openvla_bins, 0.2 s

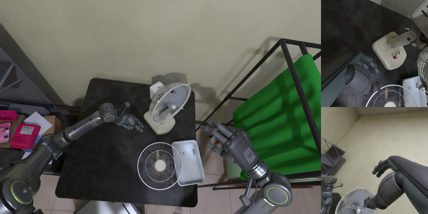R 171 105 609, -59 -27 76, -31 -79 -52, 75, tips 18 9 148, 28 102 149, 8 102 149, -12 47 79, -26 46 71. L -118 128 1012, 68 66 31, 17 27 -95, 24, tips 18 -35 148, 28 -77 149, 7 -77 149, -12 -48 78, -25 -46 71. Camera 1097, 12 -45 -88

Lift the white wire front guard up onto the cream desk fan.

128 128 128 128 128 128 168 128 128 128 128 128 128 128 128 128 128 128 128 128 128 128 125 147 126 109 115 127 58 128 128 128 128 128 128 128 128 128 128 127 128 128 128 128
